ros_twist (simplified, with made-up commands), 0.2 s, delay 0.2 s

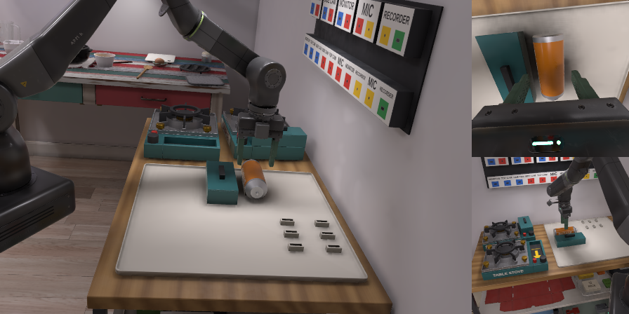R 473 -443 84, 0 0 -100, 51 -86 0, 72. Base. Camera -517 -817 532, 85 37 -39, 43 -90 10

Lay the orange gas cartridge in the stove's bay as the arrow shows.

twist: {linear: {x: -0.001, y: 0.002, z: -0.080}, angular: {x: 0.00, y: 0.00, z: 0.00}}
gripper: {position: 0.072}
cmd_vel: {linear: {x: 0.000, y: 0.000}, angular: {z: 0.00}}
